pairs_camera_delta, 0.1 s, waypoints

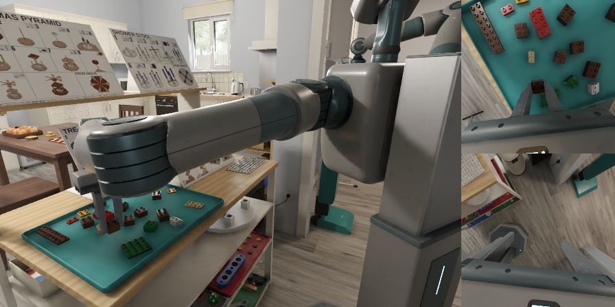R 583 -234 1242, 1 96 30, 91 -14 40, 128. L -326 195 712, 1 95 30, 70 -22 68, 31. Base. Camera 458, -1 -95 -30

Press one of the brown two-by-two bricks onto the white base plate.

R: position x=+0 y=+0 z=+0 rotation rx=+0.0 ry=+0.0 rz=+0.1 | L: position x=+59 y=-27 z=+68 rotation rx=+0.1 ry=+0.5 rz=-0.3 grip=-31 | base forward=+0 left=+0 turn_left=+0.0
